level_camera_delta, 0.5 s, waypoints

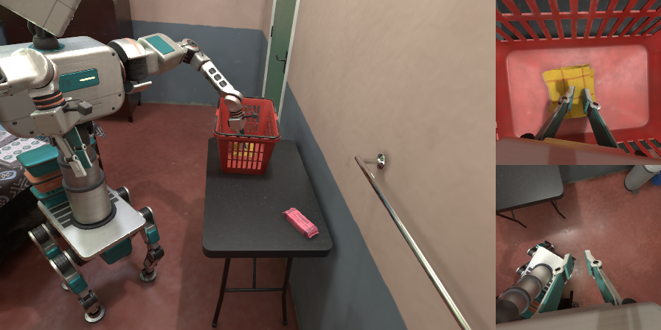R -410 527 673, 20 98 -4, 6 -6 -100, 30. L 51 857 1357, 26 96 -7, -25 0 -97, 19. Camera 896, 5 58 81, 100 -9 0

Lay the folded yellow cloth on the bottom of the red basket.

R500500500 L503512499
